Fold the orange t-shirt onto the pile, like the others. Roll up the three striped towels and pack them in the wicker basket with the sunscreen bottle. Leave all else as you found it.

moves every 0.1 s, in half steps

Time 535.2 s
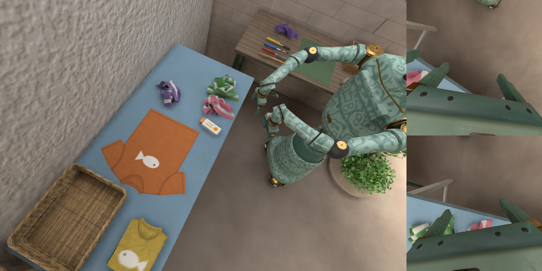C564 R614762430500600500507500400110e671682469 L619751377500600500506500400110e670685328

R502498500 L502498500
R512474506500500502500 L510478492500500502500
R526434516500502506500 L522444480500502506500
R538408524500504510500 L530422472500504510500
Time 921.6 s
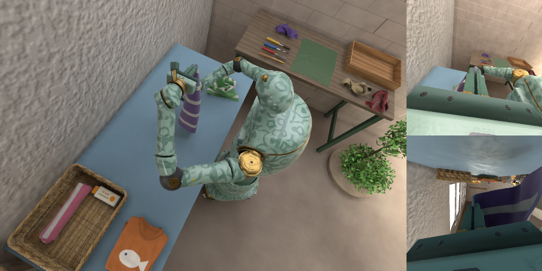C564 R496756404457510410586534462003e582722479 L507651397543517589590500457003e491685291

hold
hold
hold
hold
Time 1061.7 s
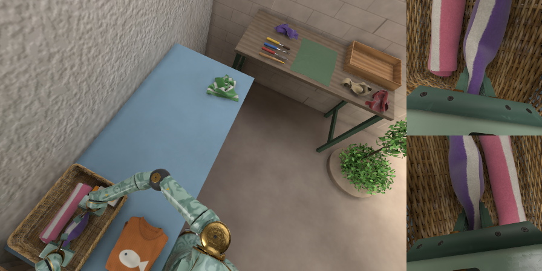C564 R384780268451585482417461540023e478710295 L367781233474591534583539460023e405705152

hold
R498502502496500490500 L496500500496500492500
R494502504492500480500 L494502502490500482500
R492502504490500478500 L494502504488500478500
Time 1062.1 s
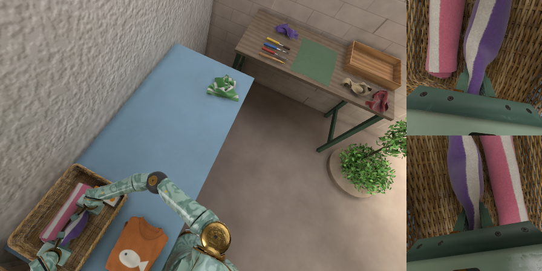C564 R383780268459589478414471542023e475710292 L366781234483594529586529458023e406706156

R492502502490500480508 L494502504490500480510
R496500500494500488500 L498500502494500488507
R500498498498500496511 L502498500498500496514
hold
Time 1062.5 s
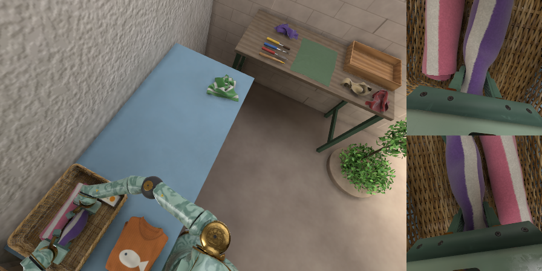C564 R382781268466591474412479543040e471710287 L366781234490596526588521457040e409707162

R502496498500500500509 L502494498500500500508
R502496500
R502494500500500500505 L502496500500500500506
R502490498 L502490500
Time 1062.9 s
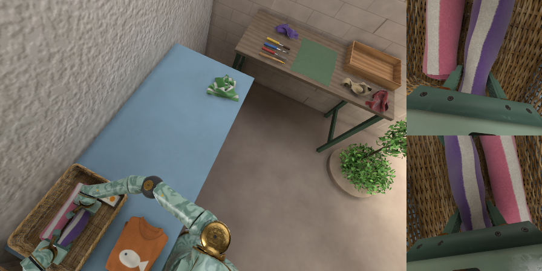C564 R382780268466591474412479543054e471710287 L366780234491596526588520457054e409707162

R504484498500500500505 L502482498500500500505
R504480498 L504480498
R504480498500500500505 L504482498500500500505
R502480500 L502482498
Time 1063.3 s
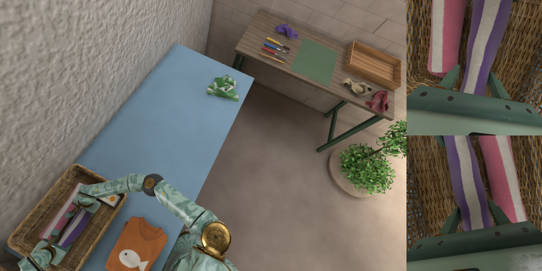C564 R383776268466591474412479543064e472708289 L366777234491596526588520457064e408704160

R502480498500500500503 L502478498500500500503
R504470498 L506468498
R506456498500500500504 L506456496500500500503
R508450496 L506450496
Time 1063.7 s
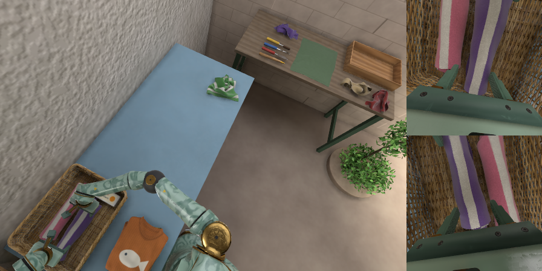C564 R384768268466591475412479543071e473704291 L367769233490596526588521457070e406700158

R508452494 L508452496
R512446494498500498500 L512446494502500496500
R516438492498500496500 L516438492502500494500
R518434492498500494500 L518436490502502492500
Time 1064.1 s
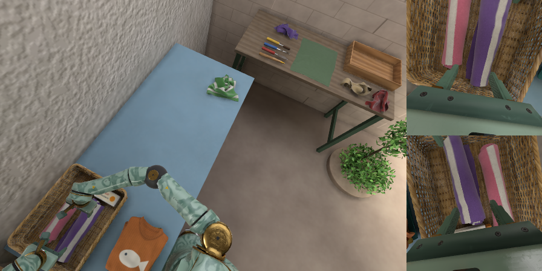C564 R387756266468591474412481543071e475696295 L370756232493596527588519457070e405692154

R518436490498500494500 L518436492502502492500
R516438490496500494500 L518436492502500490500
R516440492496500494500 L516438492502500492500
R510462496 L510462496
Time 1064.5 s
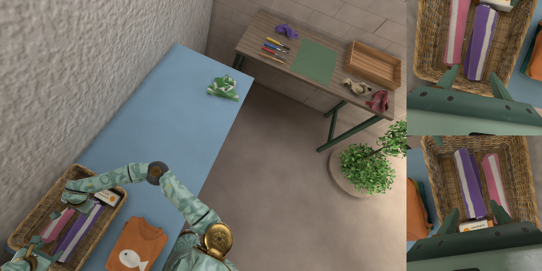C564 R390743265471592472411485543071e476688296 L373743231498596529589515457070e404685150

L504488498500500498500
R500500500
hold
R504502498500500498482 L504502498500500498483
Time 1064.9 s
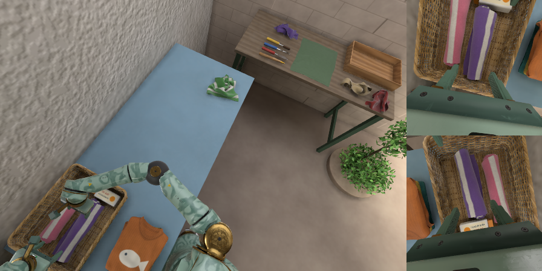C564 R390743265472592472411486543071e476688296 L373743230499596529589514457065e404684149

R516518496502500490500 L514518492496500494500
R526538494504500484473 L522538488492500490482
R532546494504500480500 L528546486488500488500
R534546492502500480482 L528546484488500488483
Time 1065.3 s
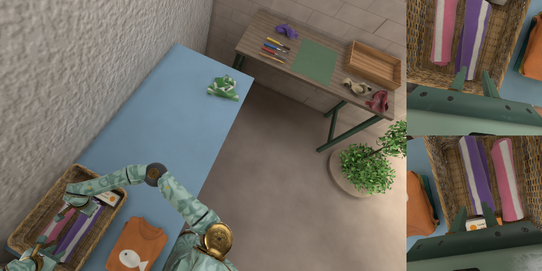C564 R395750264482595474410495543035e475689295 L378750228506597523590505457035e404687150

R534546492504500480500 L528546484488500488500
R532544492504500480496 L528546486490500488495
R522542496502502486500 L520542490492500490500
R512540496498500492496 L512540494496500494496
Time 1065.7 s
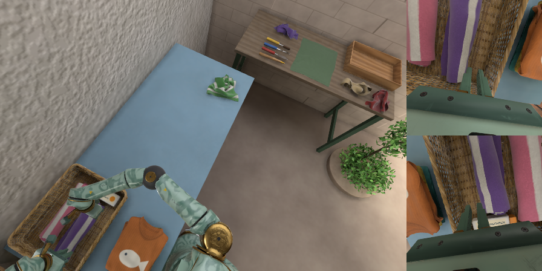C564 R401761262495597476410506544008e473692293 L383761225515598516590493457008e404692152

R508538496498500496500 L510538496498500496500
R508536496498500496500 L508536496498500496500
R508536496 L508536496498500496500
R508538496498500498500 L508538496
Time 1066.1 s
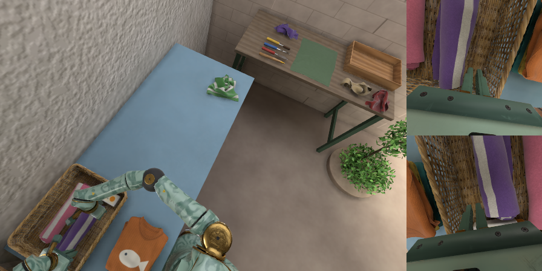C564 R403770261498597474410510544008e472697292 L385770225518597514590490457008e405697154

R506538498 L504538498500500498500
R502538500500500498503 L502538500500500498503
R500536500500500500503 L500536500500500500503
R500534498500500500496 L500534500500500502496
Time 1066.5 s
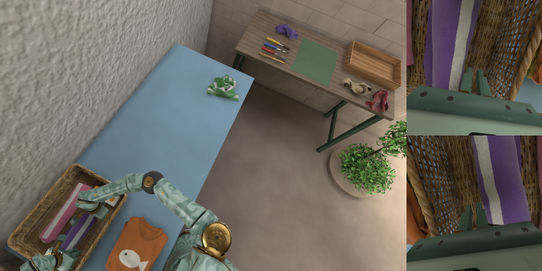C564 R403778261499596473411511543004e472703290 L385778224519597514589489457011e406703155

R492520504502500502500 L494520504
R486506508502500504500 L486506506502500504500
R482498508502500506500 L482498508
R482496508 L482496510502500504500
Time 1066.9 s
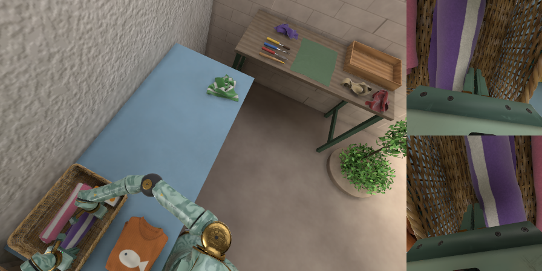C564 R399780263496597474410508543004e470705288 L382780226517597515590491457004e407705158

R482498510502500504500 L482498510502500506500
R482498510504500504500 L482498508502500506500
R484496508504500504500 L484496508502500504500
R486494506502500506500 L486494508504500504500
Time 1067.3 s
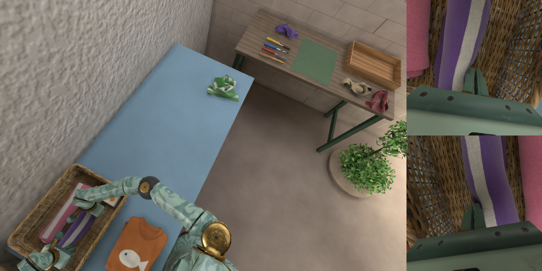C564 R396779265494597476410505544004e468705286 L378780228513598517590495456004e408705161

R486494506502500506500 L486494508504500504500
R486494508502500504500 L486494506502500506500
R486494508502500504500 L486496506
R486494506502500504500 L486494508502500504500
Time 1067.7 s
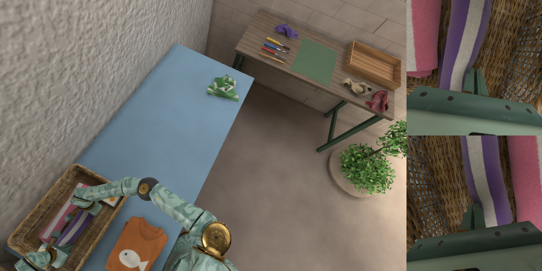C564 R392778267490597478410501543004e468705284 L374779230510598518590499456004e409705163

R484492508504500506500 L486492508504500506500
R484490508504500506500 L484490506504500506500
R484488508504500506500 L484488506502500506500
R486488506502500506500 L486488508502500506500
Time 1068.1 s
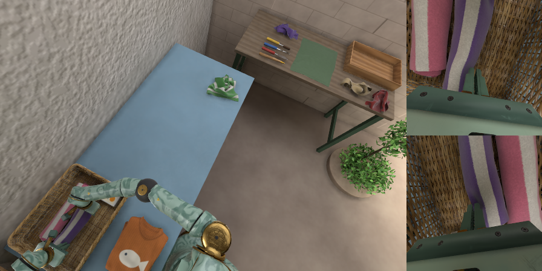C564 R389776268486597480410496543004e467704283 L371777231506598520590504456004e410705164

L492492506502500504500
R498498500
hold
hold
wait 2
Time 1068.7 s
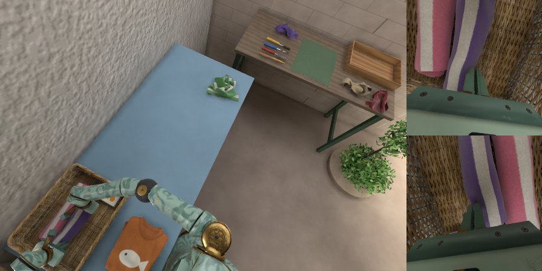C564 R388776268485597480410496543004e466704283 L370776232505598521590505456004e410704165

R500490502502500502500 L500490500500500502500
R498480502 L498482500
R496476502500500502500 L496476500502500502500
R498476500500500502506 L498476500502500502506
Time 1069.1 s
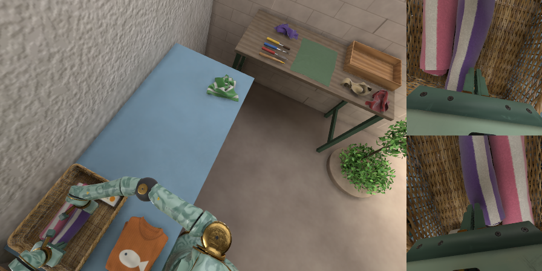C564 R387773269484597481410494543004e467702284 L370773232504598521590506456004e409702163

R502462498 L500462500
R506448498500500502506 L504448498500500500507
R508442496500500500500 L508442496
R508444496500500500507 L508444494500500500507
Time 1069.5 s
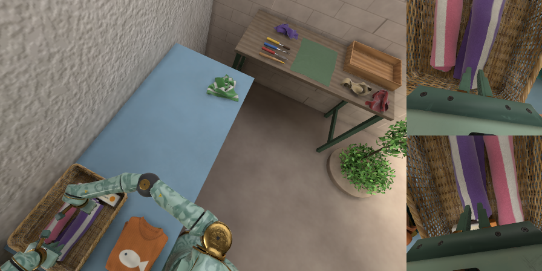C564 R388763269483597481410493543015e468696287 L370763232503598522590507456015e407696160

R514446498494500502500 L510446488504500496500
R520448498488500502507 L512450482510500492507
R524450498484500502500 L514450478512502490500
R524452498484500504507 L514450478512502490507
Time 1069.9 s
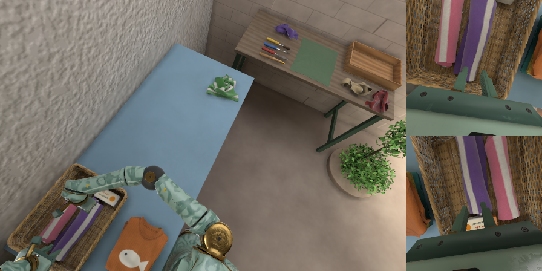C564 R392751268481595474410494544029e474691293 L372752228507596528590506456029e404690151

R524452500484498504500 L514450478512500490500
R522454500486498504500 L512454480512500490500
R514470498490500502500 L508472486
L504490496
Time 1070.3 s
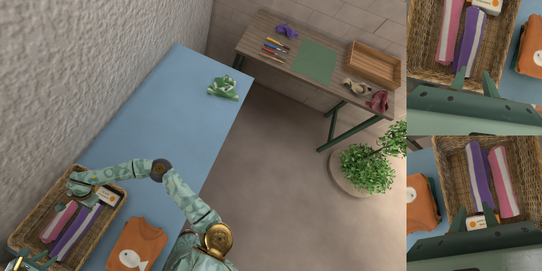C564 R396743268479591466410496544036e479688299 L374743224512593535590504457036e403687142

L500498500500500498500
R500500500
hold
hold
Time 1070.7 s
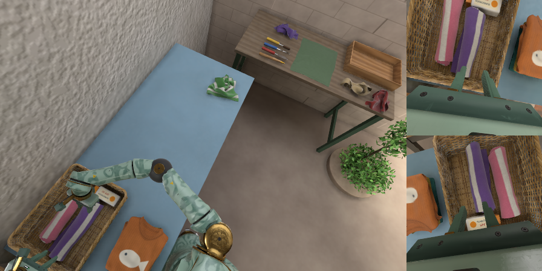C564 R396742268479591464410497544036e479688299 L375743224514593535590503457036e403687143

B499495497
B498486493
B497477489
B496468485
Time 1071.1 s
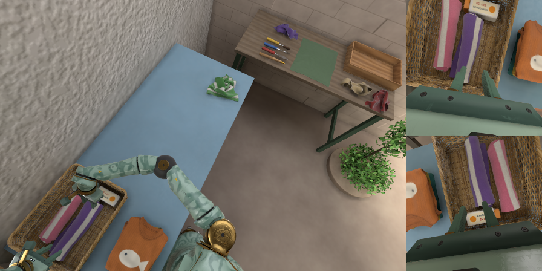C564 R401742275479591465411497546036e485688305 L379743232514593535589503455036e405687150

B495460481
B493454478
B492449475
B492446474
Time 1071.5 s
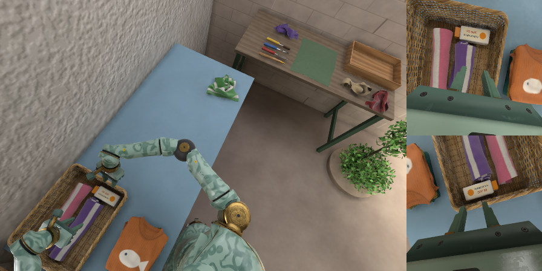C564 R416743296477591466414497551036e505688324 L391743254516593534586503450036e415687175

B492445473
B492445473
B493448475
B493452477
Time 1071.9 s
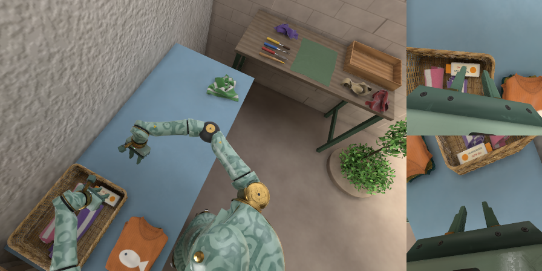C564 R443742329473591468419497558036e530688345 L415743289519593532581503442036e429687203

B494457480
B495465483
B496474487
B498483492
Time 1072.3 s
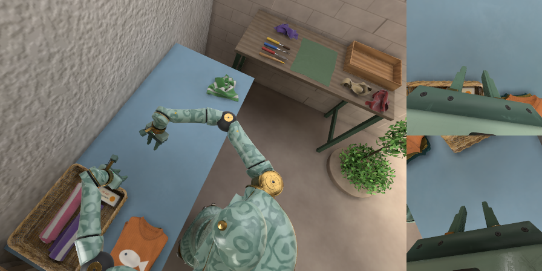C564 R459742345472591470422497562036e548688357 L429743307521593531578503438036e439687222

B499492496
B501495496
B504490490
B508481482
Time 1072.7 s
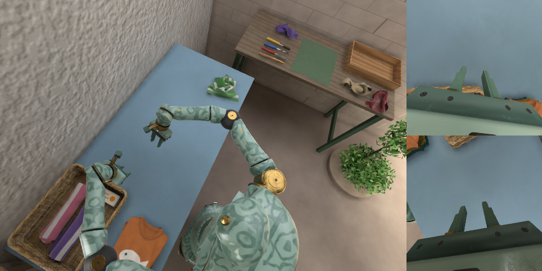C564 R464742350472591471423497564036e553688361 L433743313522593531577503436036e441687228

R506500508500500500500 B510473474
R504500506 L504500506 B512467468
B514462463
B516457459
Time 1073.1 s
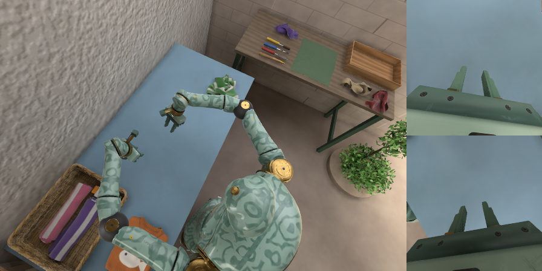C564 R482742375469591474430497571036e571688377 L447743341525593529570503429036e447687255

B517454456
B517452454
B517451454
B516453456
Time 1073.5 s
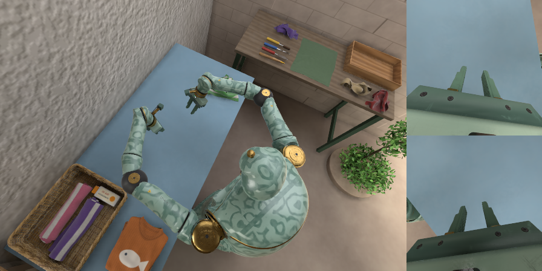C564 R511742407466591478440497580036e599688396 L472743378528593525560503420036e459687292

B515457459
B514461463
B512467468
B510474475
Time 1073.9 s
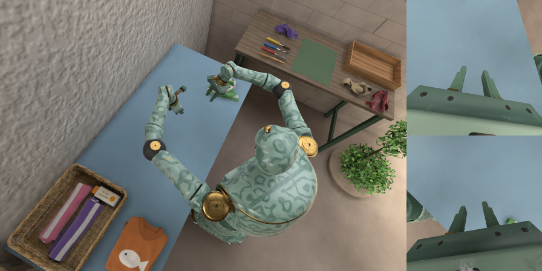C564 R538742430463591482450497587036e624688408 L496743405531593521550503414036e473687321

B507481482
B504489490
hold
B502499498
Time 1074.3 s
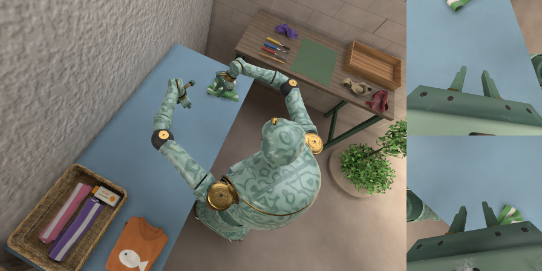C564 R547742436462591484453497588036e632688411 L504743413531593520547503412036e478687330

B504498496
B505497494
B507495491
B509494489
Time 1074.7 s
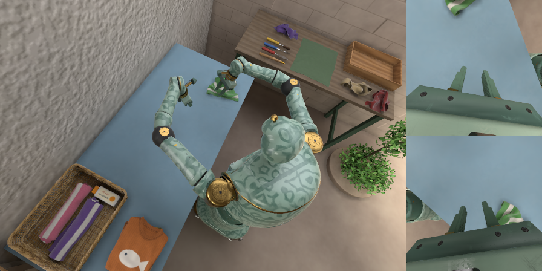C564 R550742439462591485455497589036e635688414 L506743417532593520545503411036e479687335

B511493488
B512491485
B514490483
B515489482
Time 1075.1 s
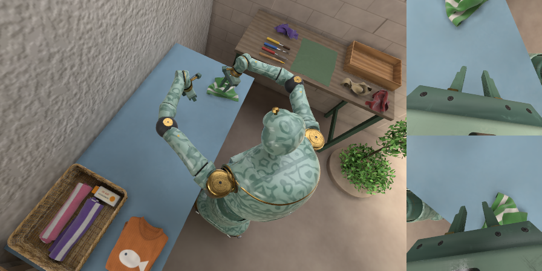C564 R558742448462591486459497591036e641688418 L513743428533593518541503409036e482687347

B516488480
B517487479
B519486477
B520486476
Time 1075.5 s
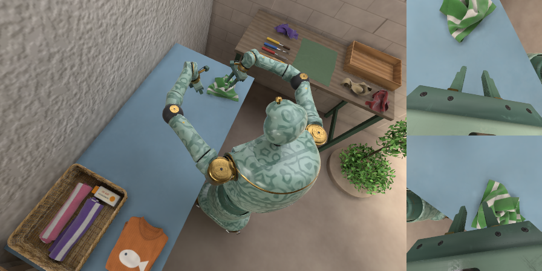C564 R570742460461591489465497594036e651688425 L524743442534593516535503407036e488687364

B520486476
B520485476
B520484475
B520484475
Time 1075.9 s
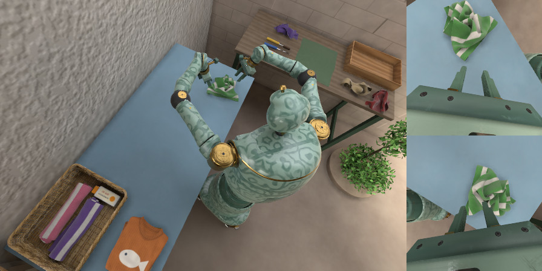C564 R585742472460591492472497596036e663688431 L538743459535593513528503404036e496687383

B520485475
B520486476
B520486476
B519486477
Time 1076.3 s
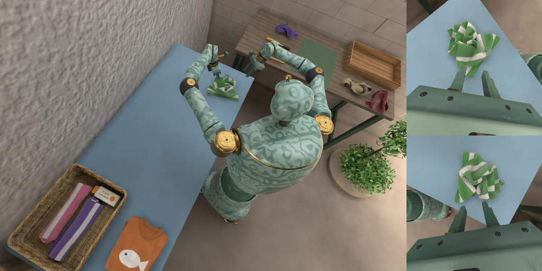C564 R600742483460591495480497598036e676688437 L552743474536593511521503402036e505687401

B518486478
B517487479
B516489481
B514490483
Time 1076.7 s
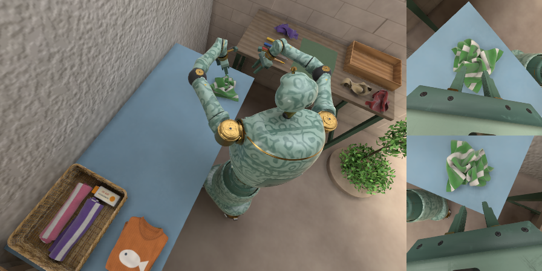C564 R615742492459591497486497599036e687688441 L566743485536593508515503401036e514687416

B513490484
B512491486
B510493488
B508494490
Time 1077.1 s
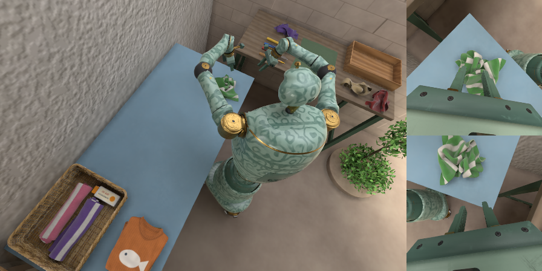C564 R625742498459591499490497599036e694688443 L576743493537593507510503401036e521687426

B506495492
B505497494
hold
hold
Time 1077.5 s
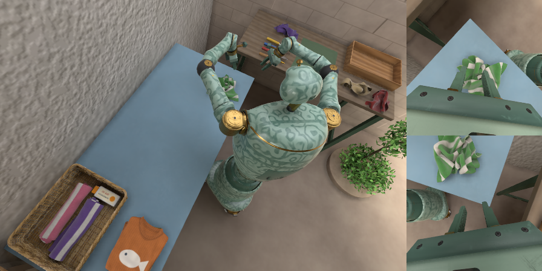C564 R629742500459591500492497600036e697688444 L580743496537593506508503400036e524687430

hold
hold
hold
hold
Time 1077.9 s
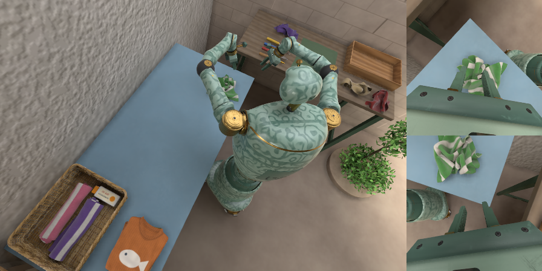C564 R629742500459591500492497600036e697688444 L580743496537593506508503400036e524687430

hold
hold
hold
R478510474500506510500 L472502496498508492500
R454522448500514520500 L442504492498514482500
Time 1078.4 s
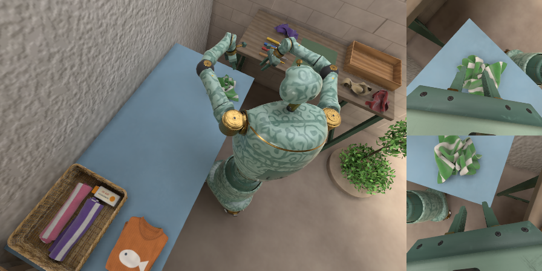C564 R627743498457590501494497600036e699689443 L577743496539592505506503400036e522688429

R446524440500516524500 L432504488498516478500
R446524440500516524500 L432504488496518480500
R446524440498516526500 L434506490496518480500
R448524440498516526500 L436504492496518478500
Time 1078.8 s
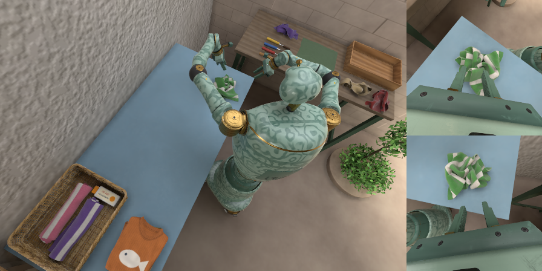C564 R615749485442581506507497600036e707698440 L562744493553585497493501400036e514693426

R448522440500516526500 L432504490496518480500
R448524442500516524500 L436506486496516480500
R460530452500510522500 L452518472496510482500
R470538462500502520500 L470528460498504484500
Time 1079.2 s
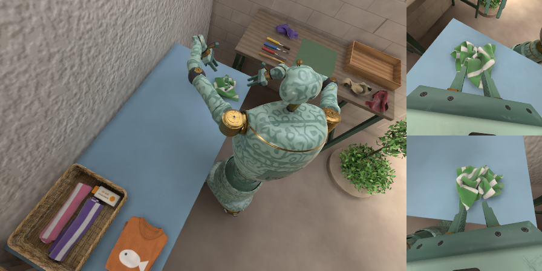C564 R604755473429570513518500598036e710707437 L549746490565575488482500402036e512697424

R476540468502500518500 L478532454498500484500
R476540468504500518500 L478532452496500484500
R478540470504500518500 L476532452496500484500
R478540470504500516500 L478532452496500482500
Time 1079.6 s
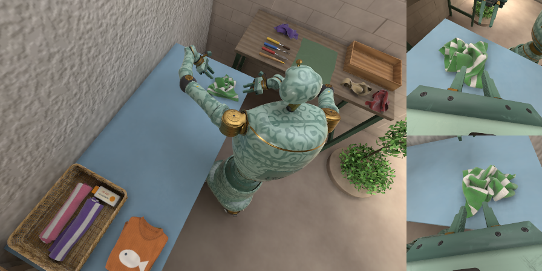C564 R599765466421559515518500598036e710718434 L544754479574566487482500402036e502703416

R476540470504500516500 L478532452496500482500
R478538470502500516500 L478530456498500484500
R488524482502500510500 L486516472
L496504490
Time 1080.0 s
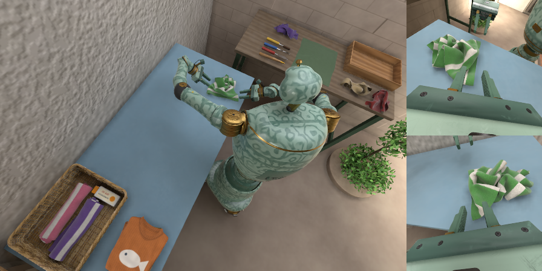C564 R595772461415550516518500598036e709728430 L540760471580558486483501402036e496708409

L502500498498502500500
hold
L500498500500500500500
hold
